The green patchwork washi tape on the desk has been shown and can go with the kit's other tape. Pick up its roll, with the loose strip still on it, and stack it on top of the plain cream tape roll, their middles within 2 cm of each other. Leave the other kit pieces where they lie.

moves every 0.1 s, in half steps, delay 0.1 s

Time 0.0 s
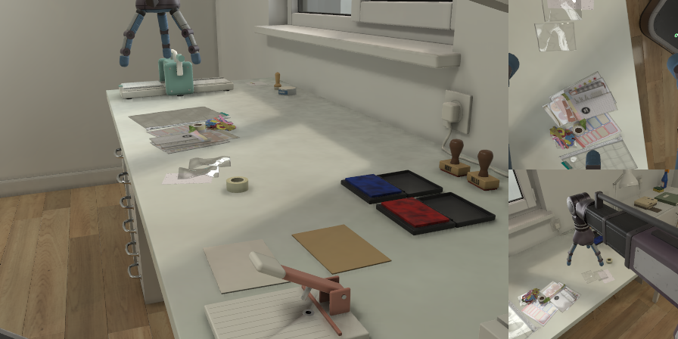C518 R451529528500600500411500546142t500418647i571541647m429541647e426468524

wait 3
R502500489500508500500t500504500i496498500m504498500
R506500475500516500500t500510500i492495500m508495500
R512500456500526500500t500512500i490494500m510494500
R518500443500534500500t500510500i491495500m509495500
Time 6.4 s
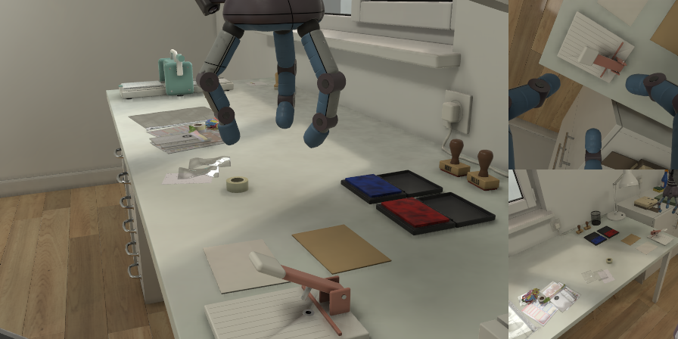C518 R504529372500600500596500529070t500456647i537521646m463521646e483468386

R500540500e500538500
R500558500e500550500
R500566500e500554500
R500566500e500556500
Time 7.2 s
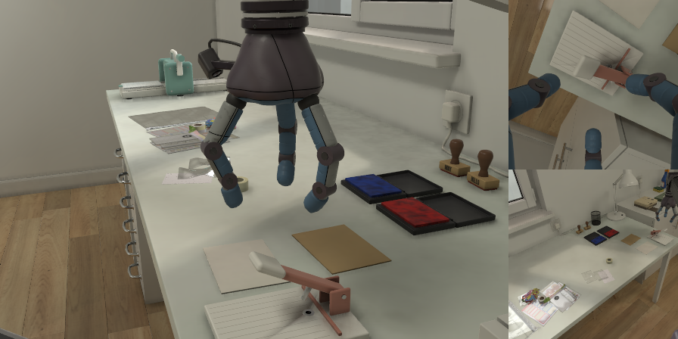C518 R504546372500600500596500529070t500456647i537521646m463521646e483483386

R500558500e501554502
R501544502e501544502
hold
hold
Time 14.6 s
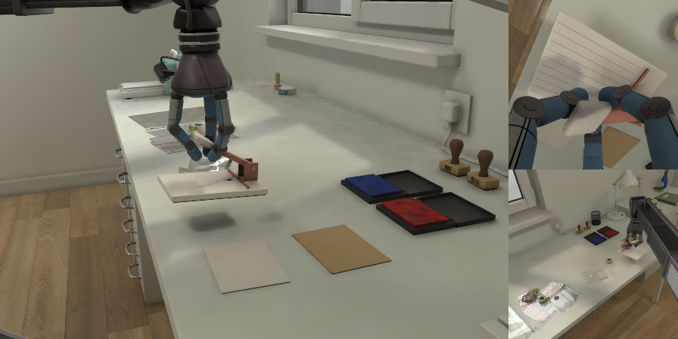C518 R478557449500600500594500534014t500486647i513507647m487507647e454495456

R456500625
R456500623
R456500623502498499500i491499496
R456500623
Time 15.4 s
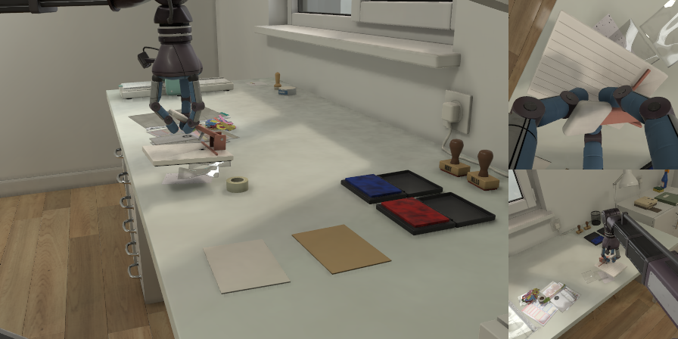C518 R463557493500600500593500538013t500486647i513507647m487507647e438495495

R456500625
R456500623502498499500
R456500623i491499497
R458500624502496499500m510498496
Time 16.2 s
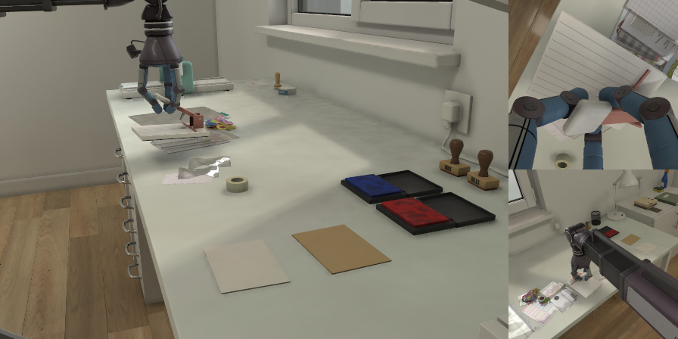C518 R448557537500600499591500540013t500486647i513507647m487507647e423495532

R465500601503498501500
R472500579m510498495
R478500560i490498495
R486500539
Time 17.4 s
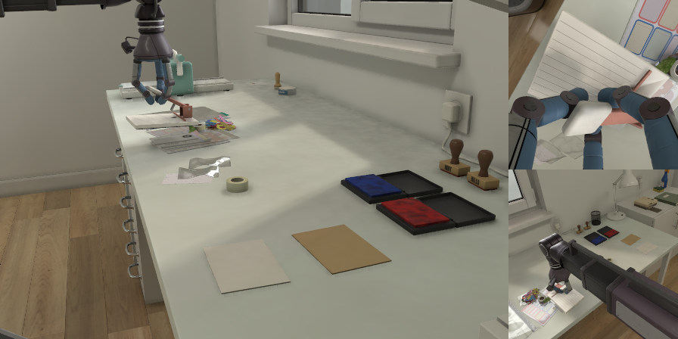C518 R440557561500600500591500542012t500486647i512507646m488507646e417495551

R500552500i491499496e498550501
R500554500e498554501
R500544500e498544501
R500526500e498526501
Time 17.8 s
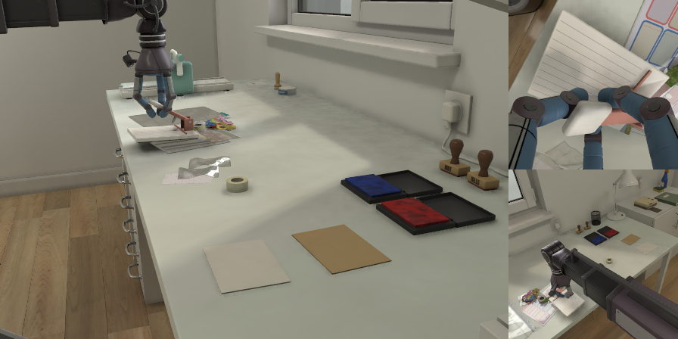C518 R440566561500600500591500542012t500486647i512507646m488507646e417503551

hold
Rm508500497
Ri491499497
hold
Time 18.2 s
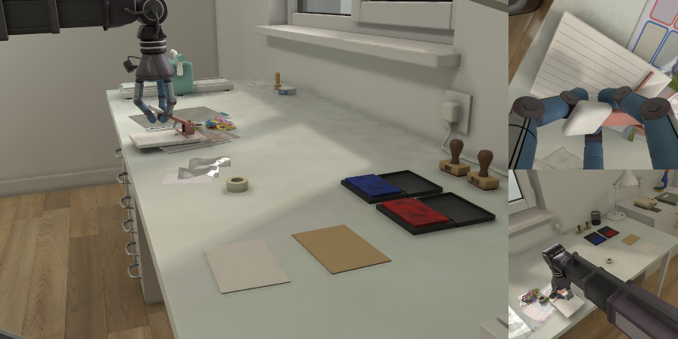C518 R440568561500600500591500542012t500486647i512507646m488507646e417506551

Ri492499497m508499497
hold
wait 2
Ri492498497
Rt500499500i493498497m507499497
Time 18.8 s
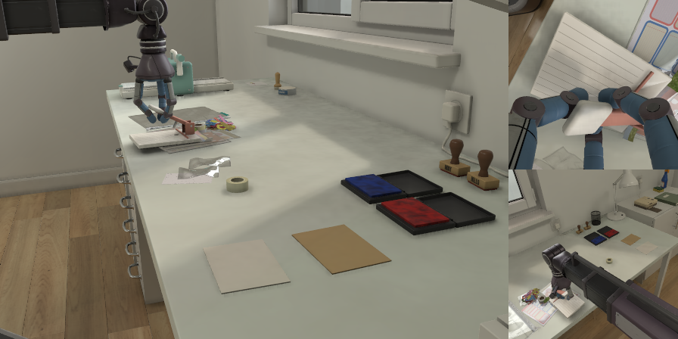C518 R440568561500600500591500542012t500486647i512508647m488508647e417506551

R497500499t500493499i499502497m501502497
R492500496t500486499i505505497m495506497
R490500495t500483500i512509498m488510498
R490500495t500483500i519512498m481512498
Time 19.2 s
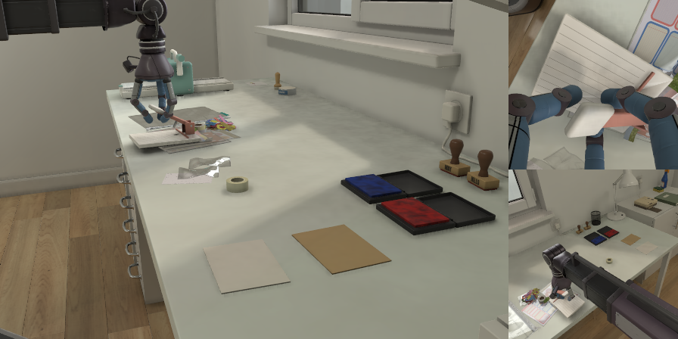C518 R439568561500600500591500542025t500476646i515511645m485511645e417506551

Rt500487501i521512499m479512499
R497500499t500492500i514506501m486505501
Ri506501502m494501502
Rm500498502
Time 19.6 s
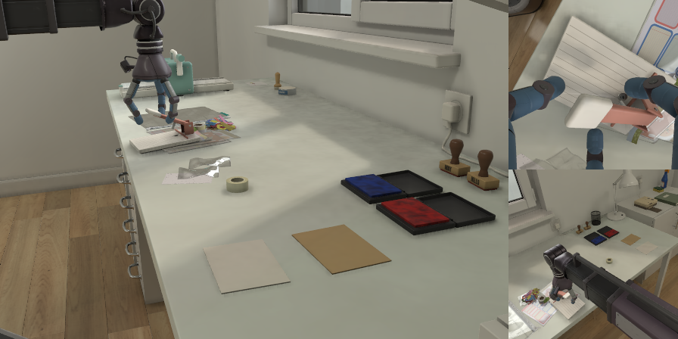C518 R438568560500600500591500542066t500461647i535522645m465522644e415506550

Rm501498502
Ri499499501
hold
hold
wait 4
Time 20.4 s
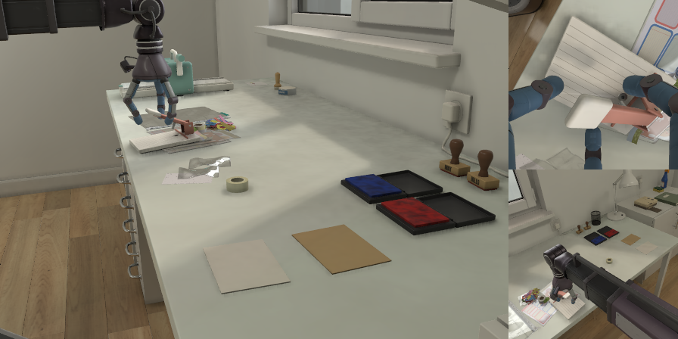C518 R438568560500600500591500542064t500460646i535520647m465520647e415506550

hold
hold
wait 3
R500498500
R500486500e498486501
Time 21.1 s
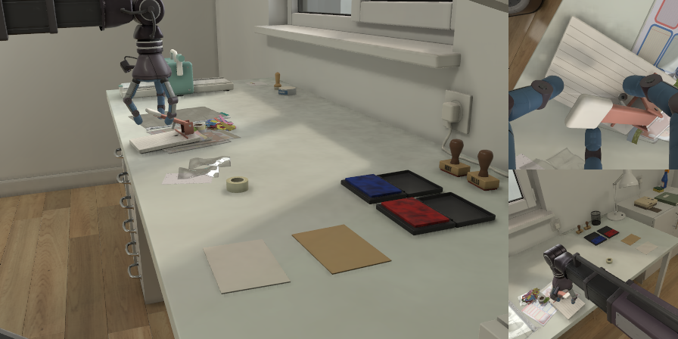C518 R438568560500600500591500542064t500460646i535520647m465520647e415506550

R500470500e498470501
R500452500e498456501
R500446500e498448501
R500448500e498448501
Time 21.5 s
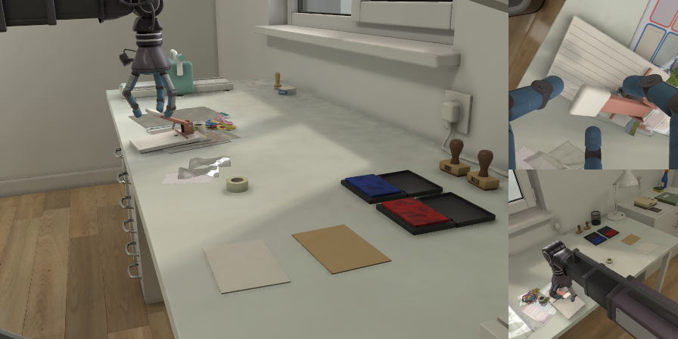C518 R438562560500600500591500542064t500460646i535520647m465520647e415502550

R500462500e498464501
R500482500
hold
hold
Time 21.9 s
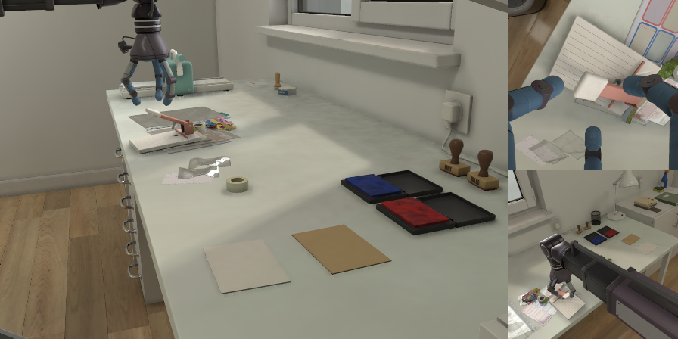C518 R438556560500600500591500542064t500460646i535520647m465520647e415495550

hold
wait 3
R511500513t500503500i497498500m503498500
R523500530500498500500t500505500i496497500m505497500
R540500554i496497500
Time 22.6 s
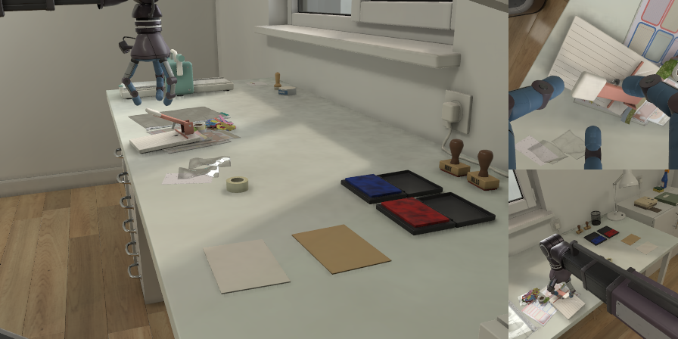C518 R439556561500600500591500542061t500461646i533519647m466519647e416495551

R549500570t500505500i496498500m505497500
R558500582t500502500i497499499m503498499
R563500586t500508498i489494497m511494497
R564500588t500502499i497499499m503499499
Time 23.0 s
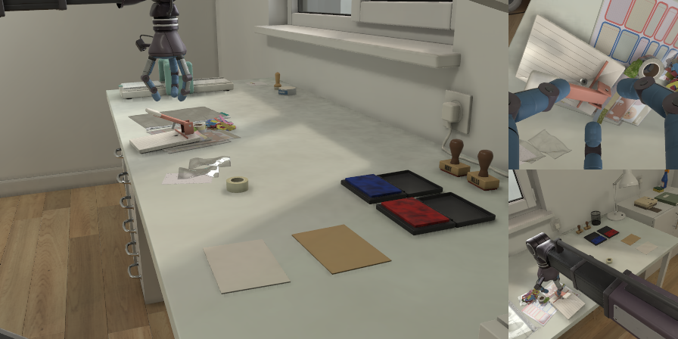C518 R448556573500600500591500542050t500467646i529517646m472516646e424495561

R560500583t500508498i491494497m510495497
R549500568499498498500t500498502i504502502m496502502
R536500551
R523500530
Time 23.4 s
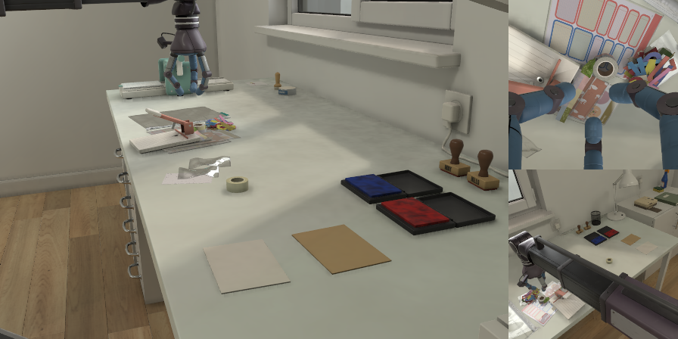C518 R458557587500600499590500543039t500471646i524514645m477513645e435495574

Rt500498500
Rm499501500
hold
hold
hold
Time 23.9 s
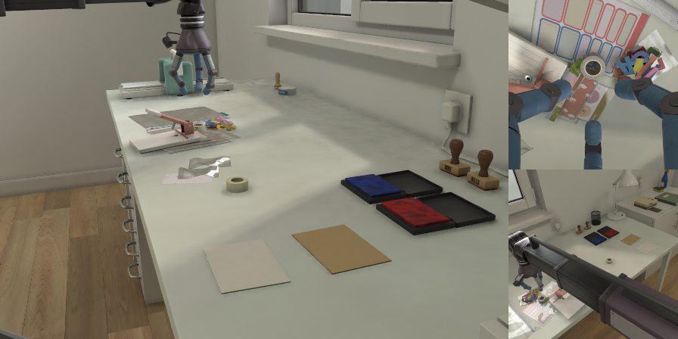C518 R460556590500600499590500543048t500468647i528516647m473516647e438495578

hold
hold
hold
hold
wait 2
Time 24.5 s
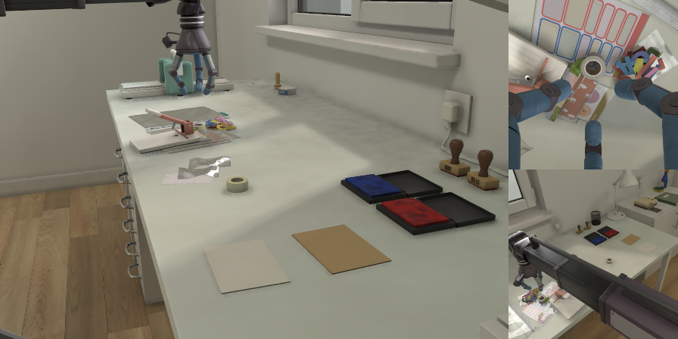C518 R460556590500600500590500543048t500468647i528516647m473516647e438495578

hold
hold
hold
hold
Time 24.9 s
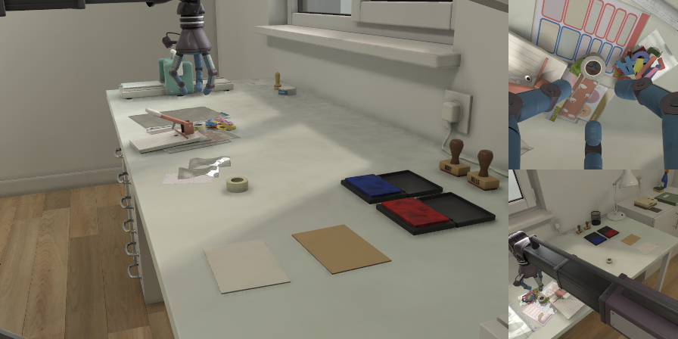C518 R460556590500600500590500543048t500468647i528516647m473516647e438495578

hold
hold
hold
hold
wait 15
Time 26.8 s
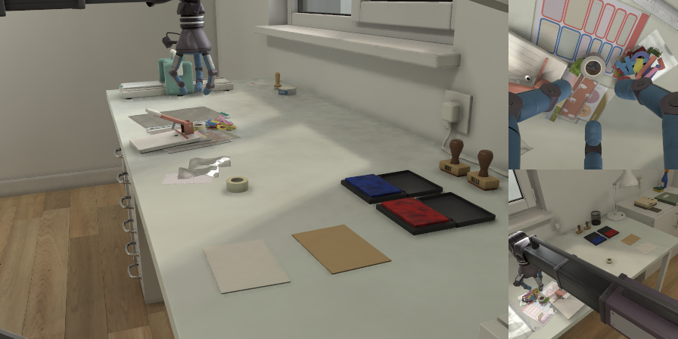C518 R460556590500600499590500543048t500468647i528516647m473516647e438495578

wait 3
R500506500
R500518500e502518499
R500534500e502534499
R500552500e502546499
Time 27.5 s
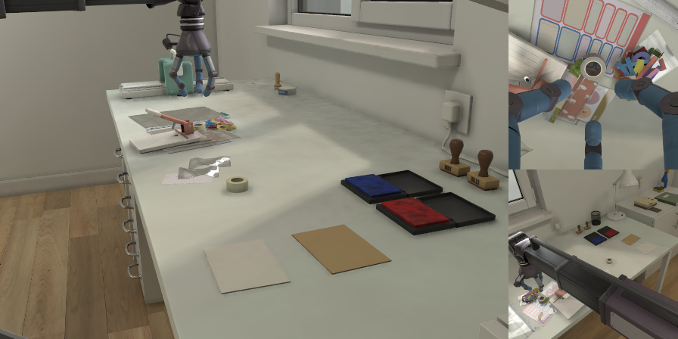C518 R460558590500600500590500543048t500468647i528516647m473516647e438496578

R500564500e502552499
R500570500e502556499
R500568500e502554499
R500568500e500554500
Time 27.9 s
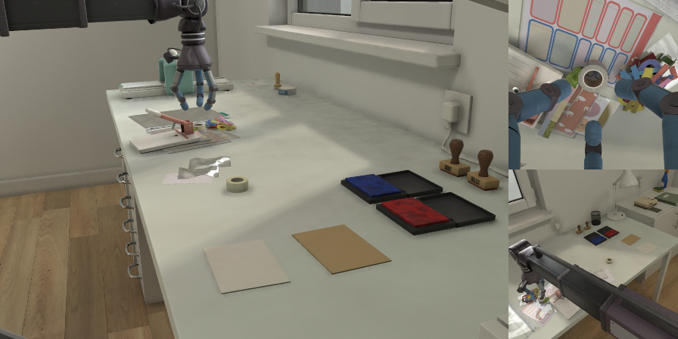C518 R460568590500600500590500543048t500468647i528516647m473516647e438505578

R500568500e500554500
R500564500e500554500
R500554500e500554500
R500536500e500536500
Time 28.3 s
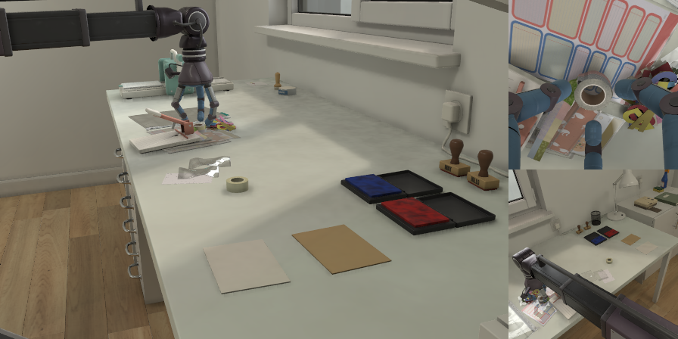C518 R460578590500600500590500543048t500468647i528516647m473516647e438515578

hold
hold
hold
hold
hold
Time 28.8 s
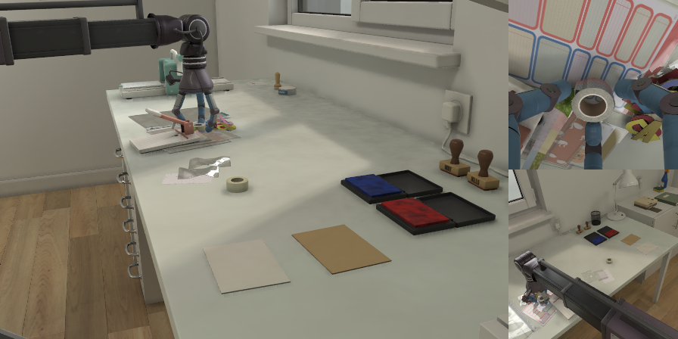C518 R460581590500600499590500543048t500468647i528516647m473516647e438519578

hold
hold
Rt500504500i496498500m504498500
Rt500509500i495497500m505497500
Rt500505500
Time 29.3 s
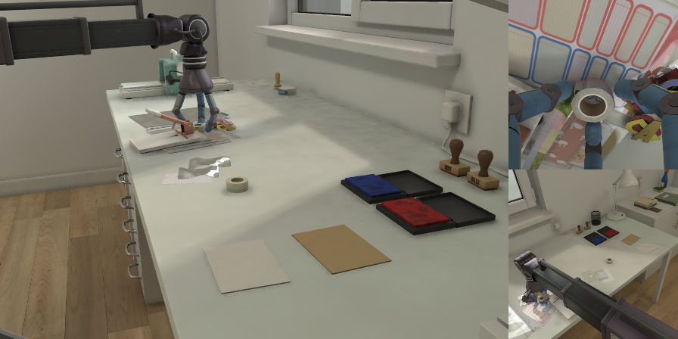C518 R460581590500600499590500543044t500470647i526515647m474515647e438519578

Rt500505500i495497500m505497500
Rt500501499i497498499m503498499
Rt500507498i492496497m509495497
Rt500512495i485492493m515491493
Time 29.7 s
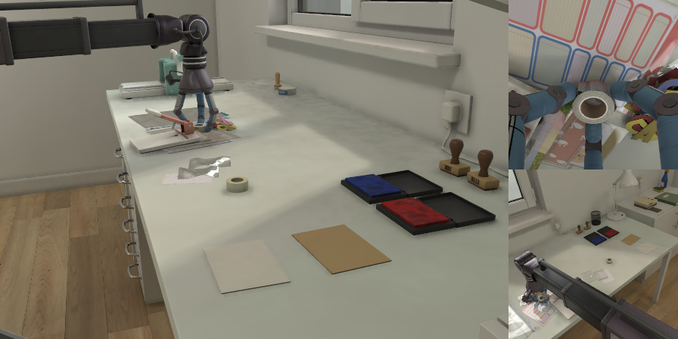C518 R460581590500600500590500543039t500473647i524513647m476514647e438519578

Rt500515495i482490492m518489492
Rt500511496i488493495m513492494
Rt500508498i491495497m510494496
Rt500509497i490495496m511493495
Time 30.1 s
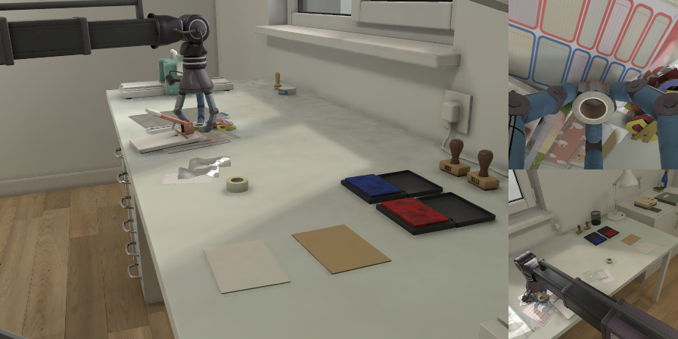C518 R460581590500600499590500543038t500474647i524513647m476515647e438519578

Ri489494496m512493495
Ri488494495m512492495
Rt500510496
Rm513492495
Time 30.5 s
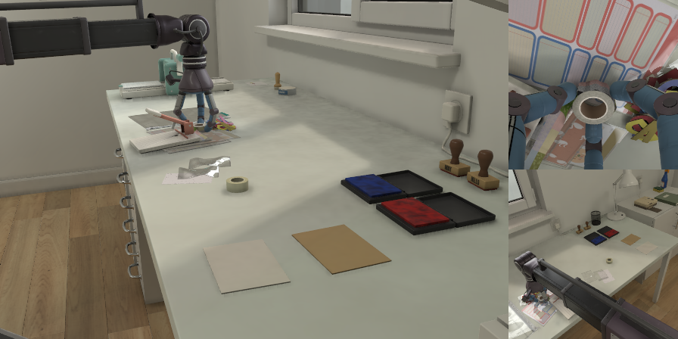C518 R460581590500600499590500543038t500474647i524513647m476514647e438519578

Ri487493495
hold
Rt500511496m514491494
R500498500i486493494
R500490500e502490499
R500476500t500512496m515491494e502476499
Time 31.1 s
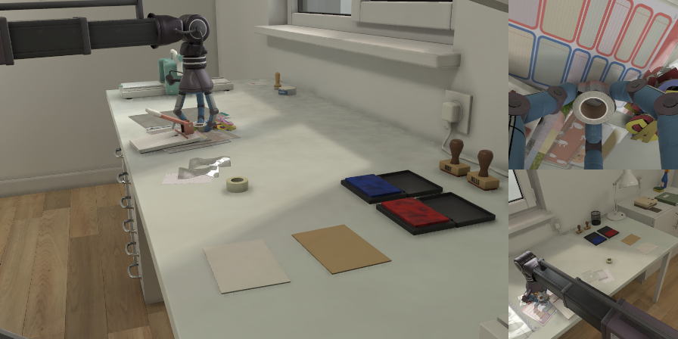C518 R460581590500600499590500543038t500474647i524513647m476514647e438519578

R500466500i485492494e502468499
R500470500e500470500
Rt500513495m516490493
Ri484492493
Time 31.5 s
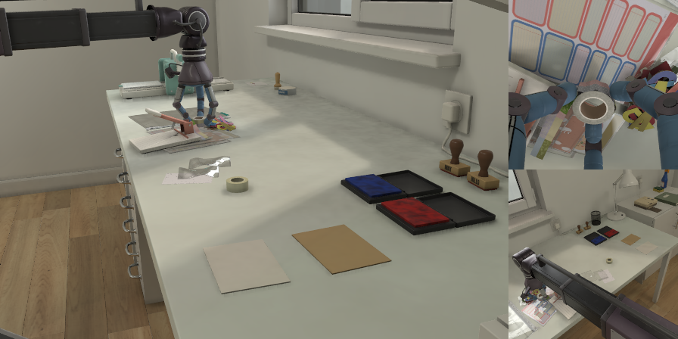C518 R460576590500600500590500543038t500474647i524513647m476514647e438515578

Ri484491493m517490493
hold
Rt500514495i483491493m517490492
Rm518490492
hold
R502500499500504500500i482490492m518489492
R506500498500512500500t500515494
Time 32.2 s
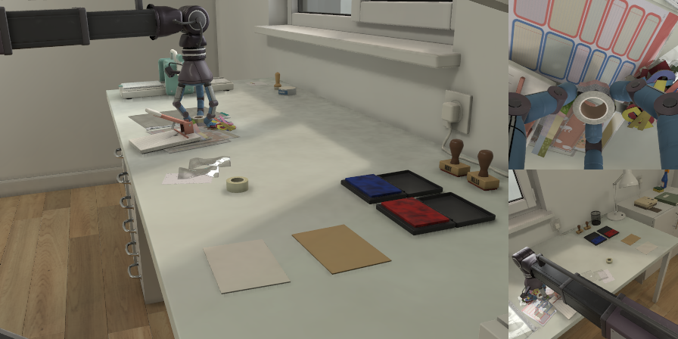C518 R460576590500600500590500543038t500474647i524513647m476514647e438514578

R511500496500522500500m519489491
R517500494500534500500
R520500491500540500500
R520500489500544500500
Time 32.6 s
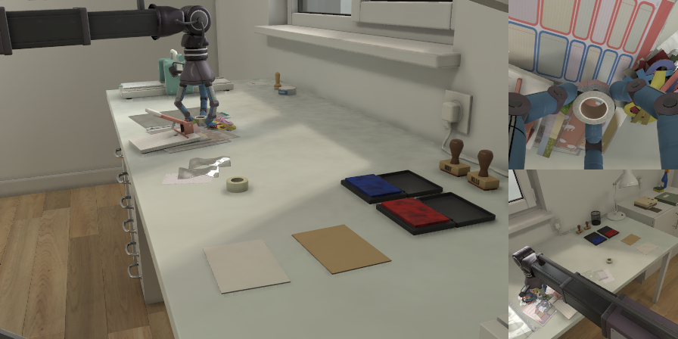C518 R462576589500600500595500533038t500474647i524513647m476514647e440514577

R517500488500544500500
R514500487500544500500
R514500485500544500500
R513500483500544500500
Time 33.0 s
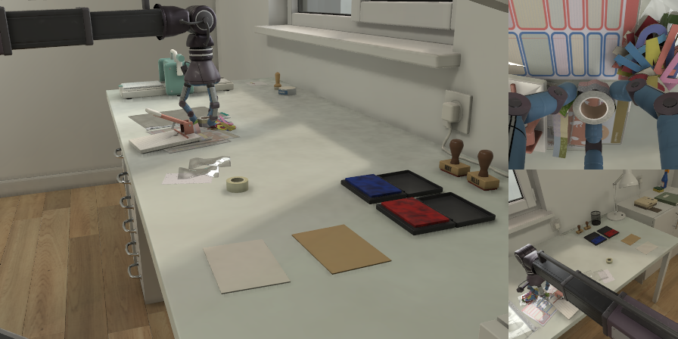C518 R465576587500600499600500506038t500474647i524513647m476514647e443514576

R513500483500546500500
R511500482500546500500
R511500482500544500500
R511500482500544500500
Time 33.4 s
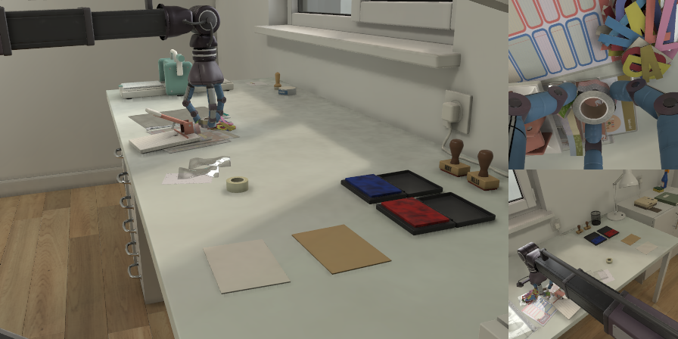C518 R467576584500600500598500478038t500474647i524513647m476514647e445514573

R512500479500544500500
R514500478500544500500
R515500476500544500500
R514500474500544500500
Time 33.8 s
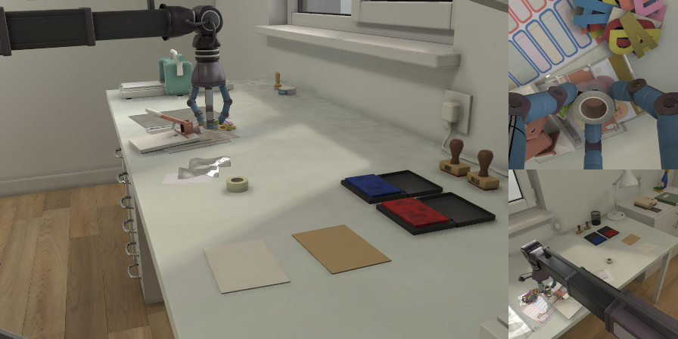C518 R469576580500600500588500453038t500474647i524513647m476514647e447514570

R514500474499542498500
R513500476499534498500
R511500482500524500500
R507500489500514500500
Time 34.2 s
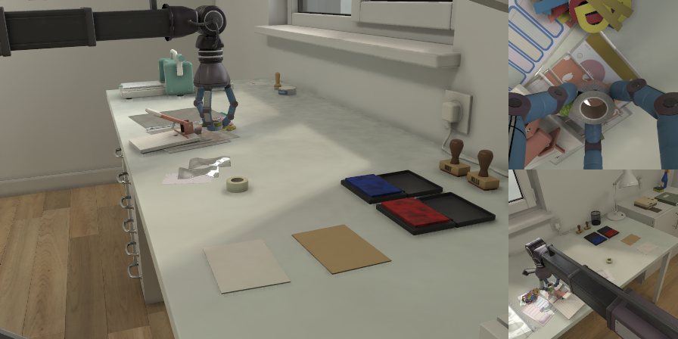C518 R472576576500600500574500432038t500475647i524513647m476514647e449514566

hold
hold
hold
R506500494500506500500
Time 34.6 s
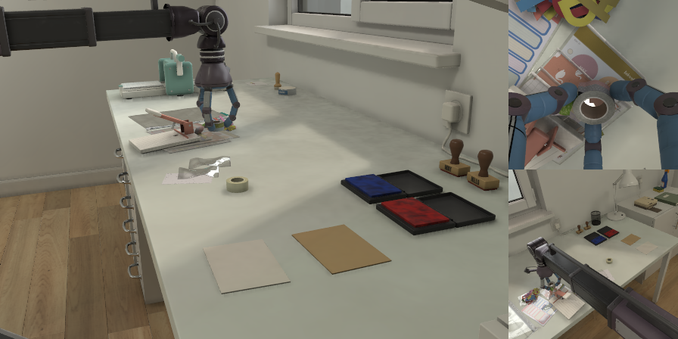C518 R473576574500600500569500428037t500475647i524513647m476514647e450514565

R512500485500514500500
R521500476500526500500
R528500469500532500500
R532500464500534500500
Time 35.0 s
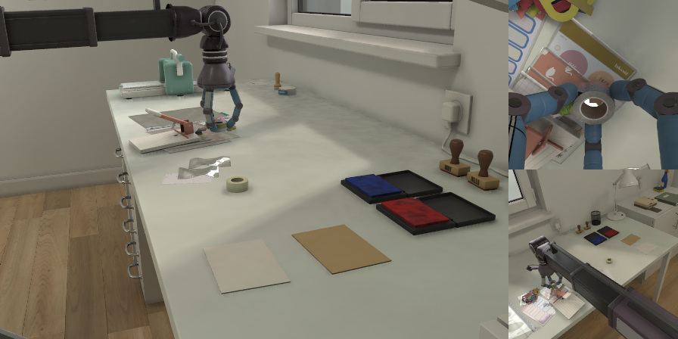C518 R475576572500600500562500421037t500475647i524513647m476514647e451514563

R537500460500530500500t500510496i486493494m514492494
R538500457500522500500
R537500460500514500500
R532500464
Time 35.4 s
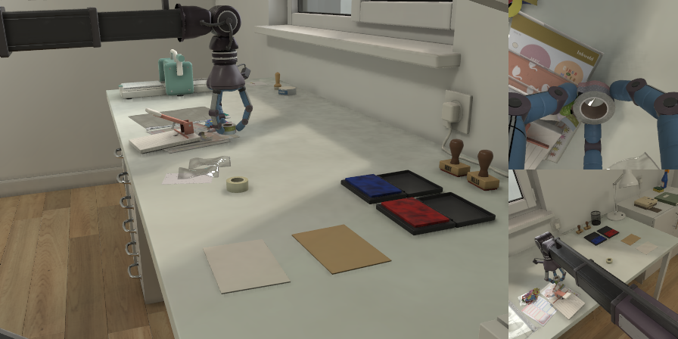C518 R481576565500600500547500412038t500475646i524513647m476513647e457514557

R524500473500504500500
R514500485t500511496i485493494m515492494
R506500492
hold
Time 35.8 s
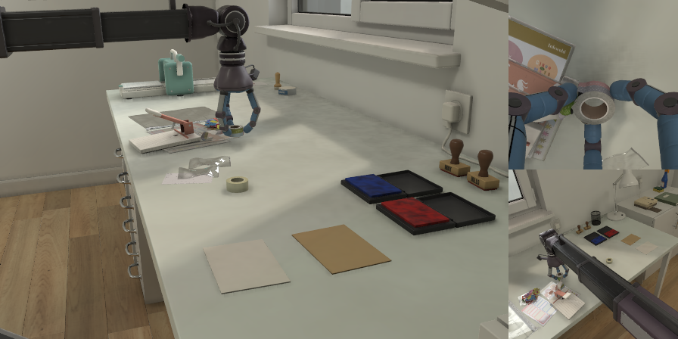C518 R485576560500600500545500411038t500475646i524513647m476513647e462514553

Ri484492494m516491494
Rm516491493
Rt500512496m517491493
Ri483492493
Rt500512495i483491493
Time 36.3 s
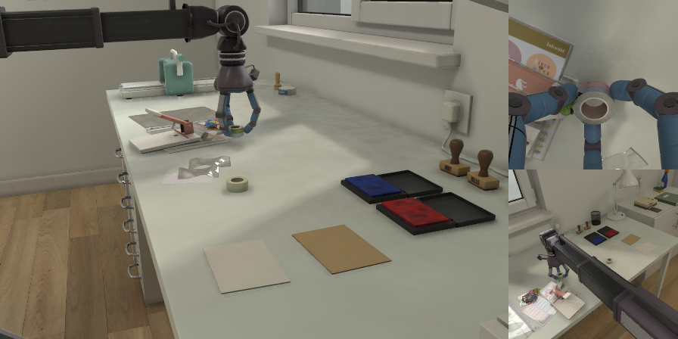C518 R485576560500600500545500411037t500475647i524513647m476514647e462514552

Rt500513495m518490492
Ri482491492
hold
hold
hold
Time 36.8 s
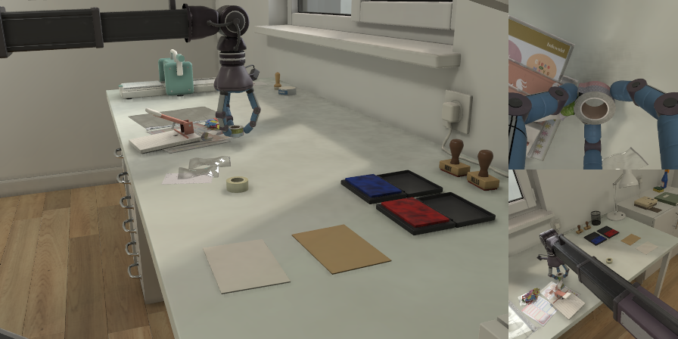C518 R485576560500600500545500411037t500475646i524513647m475513647e462514552

hold
R502500499
R506500494
R514500485
R523500475500502500500
R529500469
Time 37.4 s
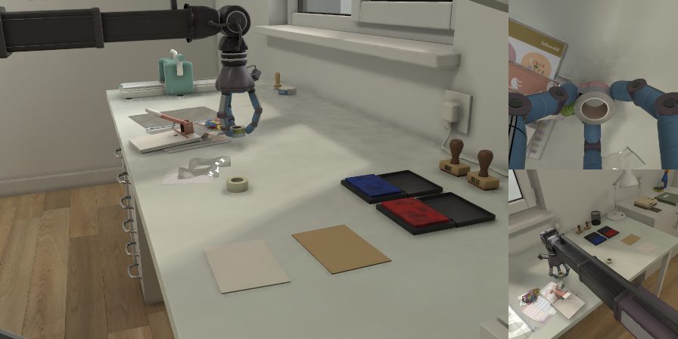C518 R487576558500600500545500411037t500475646i524513647m475513647e463514551

R534500463
R535500460500502500500
R535500460
R532500464
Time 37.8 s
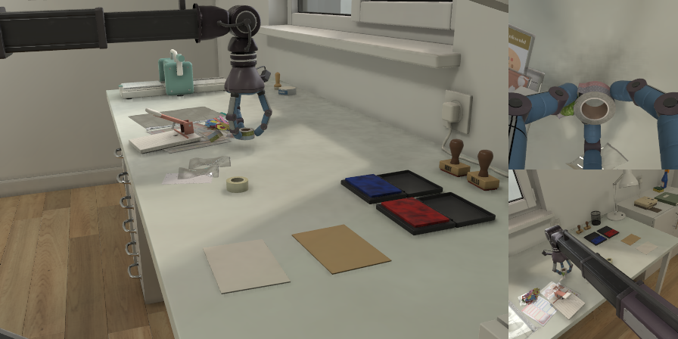C518 R493576552500600500544500410037t500475646i524513647m475513647e468514546

R529500467
R523500475
R514500485
hold
